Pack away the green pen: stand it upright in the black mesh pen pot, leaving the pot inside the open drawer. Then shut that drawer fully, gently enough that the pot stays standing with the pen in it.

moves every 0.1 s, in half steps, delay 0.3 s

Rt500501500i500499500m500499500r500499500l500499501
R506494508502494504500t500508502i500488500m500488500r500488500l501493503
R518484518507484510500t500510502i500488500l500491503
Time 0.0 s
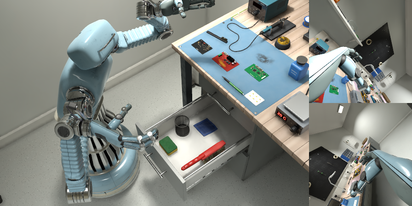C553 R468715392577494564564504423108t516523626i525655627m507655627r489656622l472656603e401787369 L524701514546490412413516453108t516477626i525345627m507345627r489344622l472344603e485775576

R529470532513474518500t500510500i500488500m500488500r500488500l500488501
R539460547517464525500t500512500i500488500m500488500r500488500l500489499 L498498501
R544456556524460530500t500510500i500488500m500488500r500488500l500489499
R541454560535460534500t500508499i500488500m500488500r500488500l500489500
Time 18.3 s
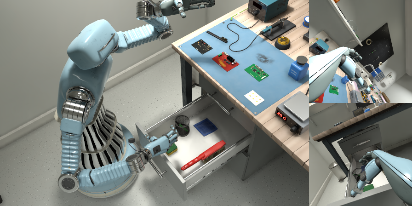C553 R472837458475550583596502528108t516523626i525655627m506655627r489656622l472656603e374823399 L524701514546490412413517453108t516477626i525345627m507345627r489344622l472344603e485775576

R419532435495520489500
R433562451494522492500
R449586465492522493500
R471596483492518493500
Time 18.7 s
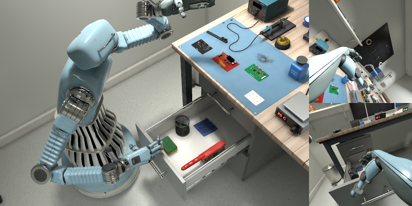C553 R454835443491555583599493515108t516522626i525655627m506655627r489656622l472656603e348813406 L524701514546490412413517453108t516477626i525345627m507345627r489344622l472344603e485775576

R493594499491516496500
R510572511493512499500
R520546517496508500500
R525524519497506499500
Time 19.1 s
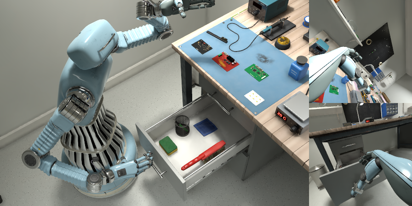C553 R444851435508560580599487500108t516522626i525655627m506655627r489656622l472656603e338813425 L524701514546490412413517453108t516477626i525345627m507345627r489344622l472344603e485775576

R527510518
R526502516
R527498518498500501500
R531498522
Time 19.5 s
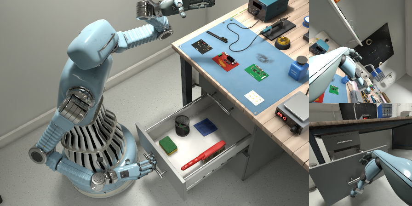C553 R448863438515562577599485493108t516522626i525655627m506655627r489656622l472656603e341818432 L524701514546490412413516453108t516477626i525345627m507345627r489344622l472344603e485775576

R542500530i501503500
R555500539
R566500548i501504499 L500500500
R575500552i501504499 L500500500
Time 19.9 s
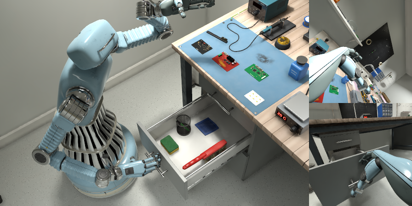C553 R454863442515563576599485493108t516522626i524653628m506655627r489656622l472656603e344821432 L524701514546490412413517453108t516477626i525345627m507345627r489344622l472344603e485775576

R579500555i501504499e561538514
R580498554e563536505
R578498553497502499500i501503499e564530493
R578498553e565526492
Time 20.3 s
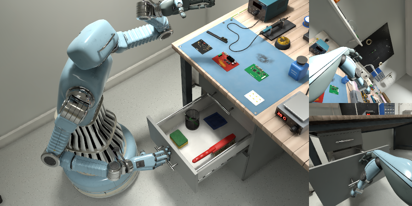C553 R468863451515563577599485493108t516522626i525654628m506655627r489656622l472656603e353827431 L524701514546490412413517453108t516477626i525345627m507345627r489344622l472344603e485775576

R578498553e572526497
R578498553e576522496 L501500502
R578498553i501503498e580518494
R578498553e580516500
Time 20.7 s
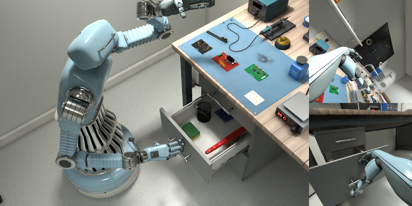C553 R485863462515563576599485492108t516522626i525655628m506655627r489656622l472656603e367834431 L524701514546490412413517453108t516477626i525345627m507345627r489344622l472344603e485774576

R578500553e582512504
R578500553i501504499e586508502
R577498551e585502500
R571498548i502504499e579500510
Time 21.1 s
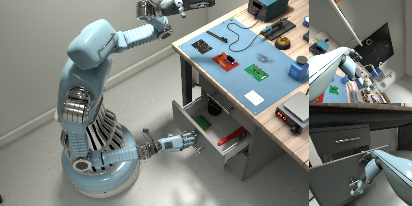C553 R502863474515563576599485492108t516522626i524655627m506655627r489656622l472656603e384838431 L524701514546490412413516453108t516477626i525345627m507345627r489344622l472344603e485775576

R565498541i502503499e568498524
R556498537e558496531
R550498533
R541498529i501502499
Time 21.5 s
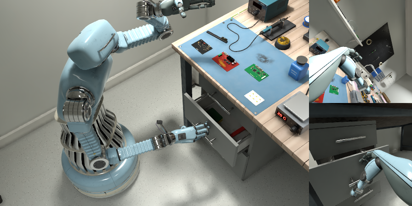C553 R519863485515563576599485492108t516522626i525656627m506655627r489656622l472656603e403839432 L524701514546490412413516453108t516477626i525345627m507345627r489344622l472344603e485775576

R534500523
R527500518i501501500
R521500514
R514500511i500501500
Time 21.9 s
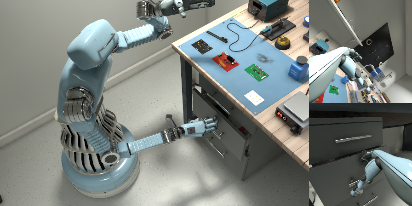C553 R530863492515563576599485492108t516522626i525656627m506655627r489656622l472656603e414838438 L524701514546490412413516453108t516477626i525345627m507345627r489344622l472344603e485775576

R513500509
R513500507i500499500
R511500508i499499500
R511498508i499499500
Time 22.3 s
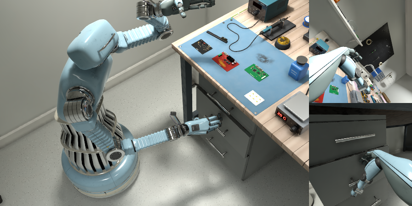C553 R535863495516563576599485492108t516522626i526657627m506655627r489656622l472656603e419837441 L524701514546490412413516453108t516477626i525345627m507345627r489344622l472344603e485775576

R512500505
R506500504
hold
hold
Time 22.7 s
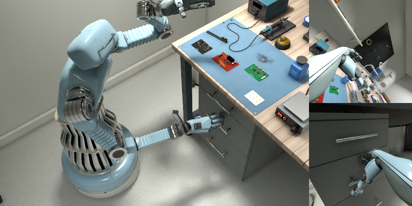C553 R538863498515563576599485492108t516522626i525656627m506655627r489656622l472656603e422836442 L524701514546490412413516453108t516477626i525345627m507345627r489344622l472344603e485775576

hold
R487496491i501501500
R473494482
R459492471499500498500 L497498499
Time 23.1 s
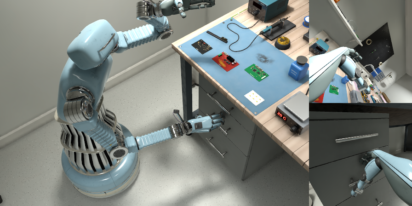C553 R538863498516563576599485492108t516522626i524655627m506655627r489656622l472656603e423836443 L524701514546490412413516453108t516477626i525345627m507345627r489344622l472344603e485775576

R449488465i500499500
R441488462500500500500e442510460
R440488461e444506450
R441488462
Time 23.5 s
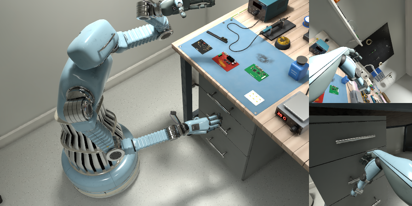C553 R533862494516564576598485492108t516522626i525656627m506655627r489656622l472656603e417837440 L524701514546490412413516453108t516477626i525345627m507345627r489344622l472344603e485775576

R445488467
R457492472
R470494479
R484496490
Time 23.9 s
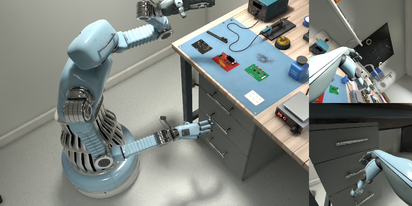C553 R521860486517564575598484492108t516522626i525655627m506655627r489656622l472656603e404839432 L524701514546490412413516453108t516477626i525345627m507345627r489344622l472344603e485775576

hold
hold
hold
hold
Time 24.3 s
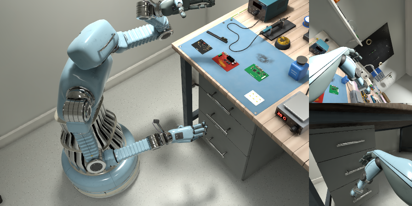C553 R514858481516564575598484492108t516522626i525655627m506655627r489656622l472656603e397839427 L524701514546490412413517453108t516477626i525345627m507345627r489344622l472344603e485775576

hold
hold
hold
hold
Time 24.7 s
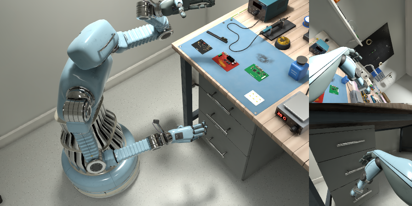C553 R514858481516564576598485492108t516522626i525655627m506655627r489656622l472656603e397839427 L524701514546490412413516453108t516477626i525345627m507345627r489344622l472344603e485775576

hold
hold
hold
hold
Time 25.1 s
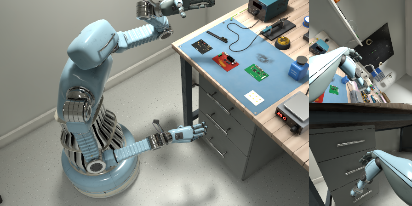C553 R514858481516564576598485492108t516522626i525655627m506655627r489656622l472656603e397839427 L524701514546490412413516453108t516477626i525345627m507345627r489344622l472344603e485775576

done
